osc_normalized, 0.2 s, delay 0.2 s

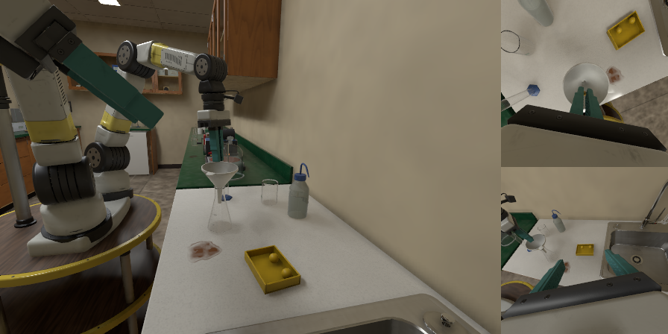R 361 -518 377, 70 29 -65, 39 -92 0, 92. L 497 -149 238, 7 -5 -100, -62 -78 0, 7. Camera 435 -860 385, 22 94 -24, 97 -22 3

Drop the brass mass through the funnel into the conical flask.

[-0.001, -0.001, 0.000, 0.000, 0.000, 0.000, -0.67, 0.015, -0.003, -0.117, 0.000, 0.000, 0.000, 1.00]
